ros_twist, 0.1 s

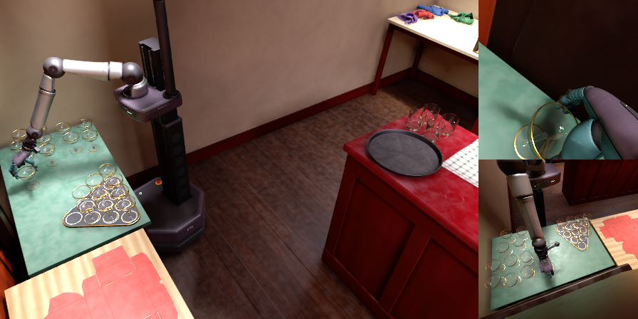R 655 -210 102, 0 0 -100, 99 -16 0, 81, tips 15 -1 125, 24 94 126, 6 95 125, -10 40 60, -21 40 55. Base. Camera 893 1605 1483, -53 -53 -66, -71 70 0

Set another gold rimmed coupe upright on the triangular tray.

twist: {linear: {x: 0.001, y: 0.035, z: 0.084}, angular: {x: 0.00, y: 0.00, z: 0.22}}
gripper: {position: 0.066}
thumb: {thumb_x: 0.000, thumb_y: 0.000, thumb_z: 0.000}
index: {index_x: 0.000, index_y: 0.000, index_z: 0.000}
middle: {middle_x: 0.000, middle_y: 0.000, middle_z: 0.000}
ring: {ring_x: 0.000, ring_y: 0.005, ring_z: -0.009}
little: {little_x: 0.000, little_y: 0.000, little_z: 0.000}
cmd_vel: {linear: {x: 0.000, y: 0.000}, angular: {z: 0.00}}
